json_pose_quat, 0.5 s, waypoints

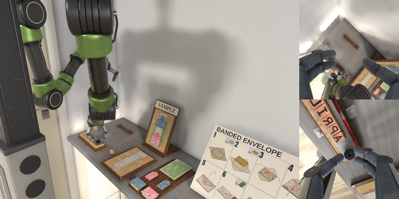R 338 180 55, 1 0 -100, 87 -50 1, 21, tips 0 -20 145, 12 18 147, -12 18 146. L 508 264 336, 34 4 -94, 47 -87 14, 51, tips 0 34 131, 12 -33 133, -12 -33 133. Base. Camera -319 -789 727, 70 62 -36, 66 -75 0
{"right": {"position": [0.338, 0.180, 0.055], "rotation": [0.002, 0.866, 0.501, 0.004], "gripper": 0.021, "thumb": [0.000, -0.020, 0.145], "index": [0.012, 0.018, 0.147], "middle": [-0.012, 0.018, 0.146]}, "left": {"position": [0.508, 0.264, 0.336], "rotation": [0.027, 0.951, 0.254, 0.172], "gripper": 0.051, "thumb": [0.000, 0.034, 0.131], "index": [0.012, -0.033, 0.133], "middle": [-0.012, -0.033, 0.133]}, "base": [0.000, 0.000, 0.000]}

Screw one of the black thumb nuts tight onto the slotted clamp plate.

{"right": {"position": [0.338, 0.179, 0.056], "rotation": [0.002, 0.438, 0.899, 0.000], "gripper": 0.022, "thumb": [0.000, -0.021, 0.146], "index": [0.012, 0.019, 0.147]}, "left": {"position": [0.507, 0.264, 0.336], "gripper": 0.050}}
